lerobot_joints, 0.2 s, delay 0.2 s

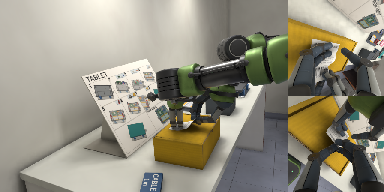R joints -33 4 86 10 -79 53, 523 27 912, 66 -3 -75, 67 -44 60, 0, tips 0 -3 145, 12 6 146, -12 6 145. L joints -4 15 61 75 -64 83, 595 20 902, 17 -49 -86, 28 -81 52, 21, tips 0 21 145, 12 -17 145, -12 -17 145. Torso joints 786. Base. Camera 276 757 1200, 50 -83 -26, -86 -50 -8
{"right_j1.pos": -33.1, "right_j2.pos": 4.2, "right_j3.pos": 86.4, "right_j4.pos": 10.3, "right_j5.pos": -79.0, "right_j6.pos": 53.0, "right_grip.pos": 0, "right_thumb_x.pos": 0.0, "right_thumb_y.pos": -3.3, "right_thumb_z.pos": 144.6, "right_index_x.pos": 11.5, "right_index_y.pos": 6.2, "right_index_z.pos": 145.6, "right_middle_x.pos": -11.5, "right_middle_y.pos": 6.5, "right_middle_z.pos": 145.5, "left_j1.pos": -4.4, "left_j2.pos": 14.9, "left_j3.pos": 61.3, "left_j4.pos": 75.5, "left_j5.pos": -63.5, "left_j6.pos": 83.3, "left_grip.pos": 17, "left_thumb_x.pos": 0.0, "left_thumb_y.pos": 21.3, "left_thumb_z.pos": 145.0, "left_index_x.pos": 11.5, "left_index_y.pos": -17.2, "left_index_z.pos": 145.2, "left_middle_x.pos": -11.5, "left_middle_y.pos": -17.1, "left_middle_z.pos": 145.2, "t1.pos": 786.0, "forward.pos": 0.0, "left.pos": 0.0, "turn_left.pos": 0.0}

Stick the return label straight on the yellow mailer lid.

{"right_j1.pos": -33.0, "right_j2.pos": 4.3, "right_j3.pos": 86.4, "right_j4.pos": 10.4, "right_j5.pos": -79.0, "right_j6.pos": 52.9, "right_grip.pos": 0, "right_thumb_x.pos": 0.0, "right_thumb_y.pos": -2.3, "right_thumb_z.pos": 144.0, "right_index_x.pos": 11.5, "right_index_y.pos": 5.2, "right_index_z.pos": 144.1, "right_middle_x.pos": -11.5, "right_middle_y.pos": 6.2, "right_middle_z.pos": 144.5, "left_j1.pos": -4.5, "left_j2.pos": 15.1, "left_j3.pos": 60.3, "left_j4.pos": 75.9, "left_j5.pos": -63.3, "left_j6.pos": 82.6, "left_grip.pos": 21, "left_thumb_x.pos": 0.0, "left_thumb_y.pos": 21.3, "left_thumb_z.pos": 145.0, "left_index_x.pos": 11.5, "left_index_y.pos": -21.9, "left_index_z.pos": 147.1, "left_middle_x.pos": -11.5, "left_middle_y.pos": -20.9, "left_middle_z.pos": 146.5, "t1.pos": 785.6, "forward.pos": 0.0, "left.pos": -0.1, "turn_left.pos": 0.0}
